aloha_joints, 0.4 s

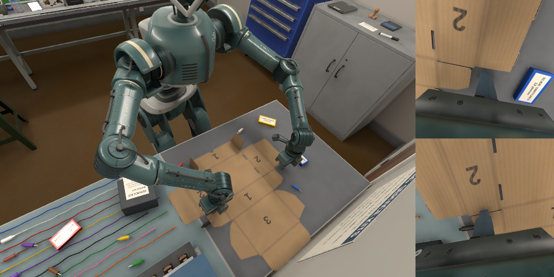R joints 89 49 -115 95 86 -65 60, 468 -269 15, 0 -1 -100, 23 97 -1, 0. L joints 76 14 -93 59 81 -78 34, 560 82 12, 1 0 -100, 23 97 0, 0. Torso joints 389. Base. Camera 588 -535 813, -35 49 -79, 74 67 9
[1.319, 0.236, -1.620, 1.037, 1.406, -1.353, 0.593, 0.00, 1.550, 0.850, -1.999, 1.650, 1.509, -1.136, 1.048, 0.00, 0.389, 0.000, 0.000, 0.000]

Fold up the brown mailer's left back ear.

[1.317, 0.179, -1.614, 0.998, 1.401, -1.363, 0.611, 0.00, 1.531, 0.847, -2.001, 1.633, 1.511, -1.122, 1.026, 0.00, 0.389, 0.000, 0.000, 0.000]
